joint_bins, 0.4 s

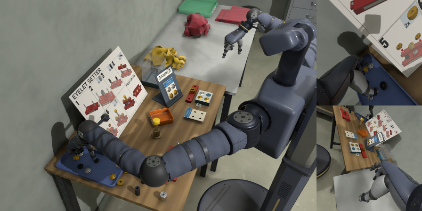R joints 44 83 -30 104 114 -79 -45, 441 -375 152, 0 0 -100, 43 90 0, 57, tips 15 -3 125, 15 96 125, 6 43 74, -10 40 66, -22 39 59. L joints 80 72 -85 74 83 -55 11, 578 537 36, -13 -2 -99, -98 -12 13, 54, tips 16 -1 124, 15 -97 126, 6 -43 74, -10 -40 66, -21 -39 60. Torso joints 612. Base. Camera -163 919 1004, 49 -56 -67, -75 -66 0

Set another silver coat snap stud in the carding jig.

128 129 128 128 128 128 128 153 128 128 128 128 128 128 128 128 128 128 128 128 128 128 128 119 116 133 111 129 157 117 78 129 117 116 128 141 114 128 128 128 128 128 128 128 128 128 128 128 128 128
